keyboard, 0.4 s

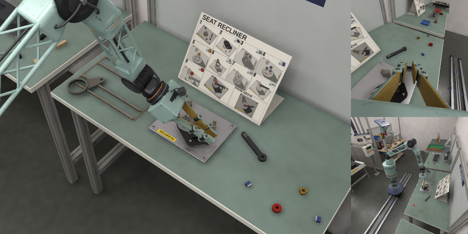R 126 1251 960, 73 64 -24, -31 0 -95, 17. Base. Camera 2242, 0 77 64, 100 0 0

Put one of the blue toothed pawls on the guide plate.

> a59 r26 w71 q6 x9
